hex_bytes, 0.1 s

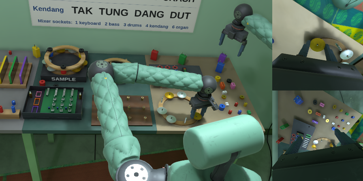R 584 885 1357, 0 100 0, 66 0 -75, 110. L 427 1134 1095, 0 100 0, -94 0 -34, 48. Base. Camera 1166, 7 67 74, 100 -10 0

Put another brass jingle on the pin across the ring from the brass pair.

8008008008008008000007FC7FF81D8008008009CC800800800
